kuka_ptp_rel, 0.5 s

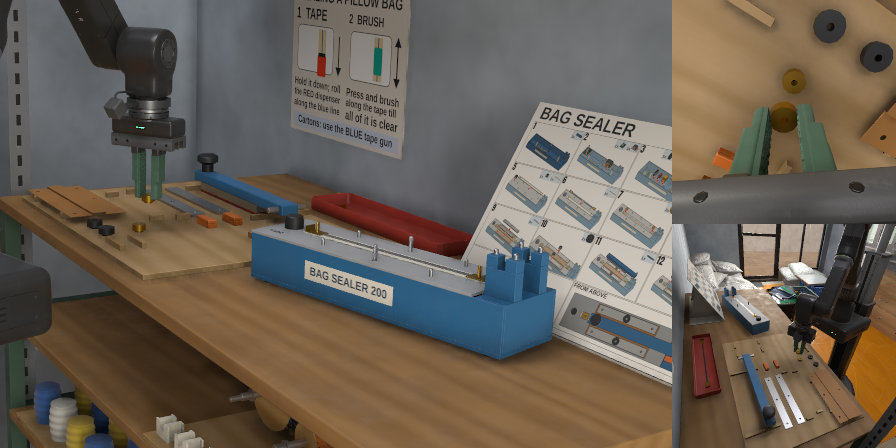R joints -21 42 95 1 43 1, 510 109 76, 0 1 -100, -34 94 1, 19. Torso joints 523. Base. Camera -607 -1275 461, 73 64 -24, 67 -75 4

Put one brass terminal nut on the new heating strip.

PTP_REL {A1 13.23, A2 -4.35, A3 0.77, A4 -0.09, A5 3.32, A6 -39.49}
GRIP(0.0)
